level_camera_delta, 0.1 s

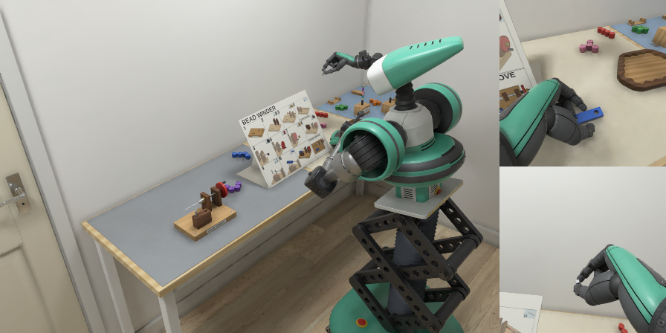R 301 633 1941, -80 60 1, -42 -56 71, 0, tips 15 37 124, 16 55 126, 6 44 64, -10 42 58, -22 41 53. L 381 957 1821, 40 84 36, 67 0 -75, 15, tips 16 -25 124, 16 -66 126, 6 -44 74, -10 -40 66, -21 -39 59. Base. Camera 1773, -3 50 87, 100 6 0

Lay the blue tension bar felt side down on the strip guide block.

R500500500t501507498i501493497m500500500r500500500l500500500 L500501500500500500492t499496500i500507500m500500500r500499499l501499499 B500500500
